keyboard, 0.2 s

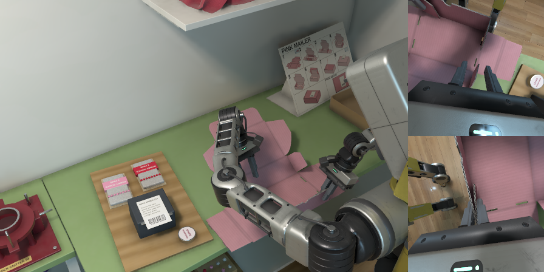R 376 1013 943, -35 93 -13, -51 -8 86, 8. L 129 937 952, 30 90 -32, -80 5 -60, 40. Base. Camera 1060, -1 63 78, 100 2 0

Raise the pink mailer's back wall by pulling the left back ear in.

R> x8 L> a8 f36 w8 e5
